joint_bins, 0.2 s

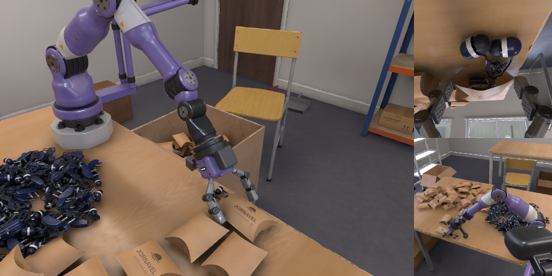R joints -13 46 96 12 0 14, 484 54 764, 64 -6 -77, 10 99 0, 77. Camera 715 -288 1171, -58 63 -52, 73 68 1

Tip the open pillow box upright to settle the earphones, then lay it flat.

128 128 128 128 128 128 201
